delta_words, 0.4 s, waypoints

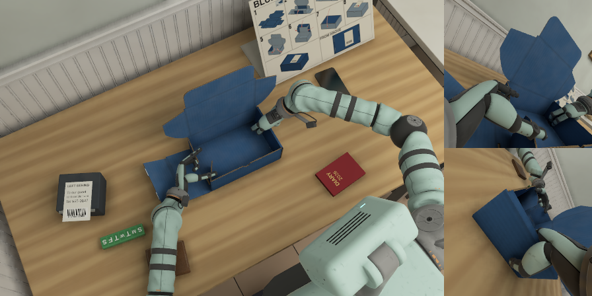R 109 1298 641, -10 97 22, -90 0 -43, 7, tips 13 33 101, 18 52 104, 3 54 102. L -70 1252 510, 85 17 50, 50 4 -87, 52, tips 24 6 104, 16 -81 106, 5 -37 62. Base. Camera 1323, -2 91 41, 100 2 0

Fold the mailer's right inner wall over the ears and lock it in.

R left 2 down 8 near 2 tipaway 14 tipleft 9 close 7t504522489i499483492m500499500 L left 1 down 6 away 2 tipaway 0 close 1t489499500i497498499m500500500 B500500501
